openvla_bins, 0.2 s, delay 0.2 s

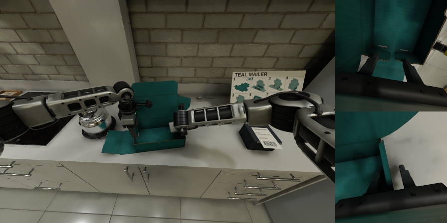R 77 96 608, 12 32 94, 97 -23 -5, 40. L -159 85 540, 0 74 67, 9 67 -74, 61. Base. Head 0 41. Camera 1324, 0 -75 -66

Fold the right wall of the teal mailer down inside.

126 127 127 124 123 133 94 128 125 125 128 127 127 145 128 128 128 128 128
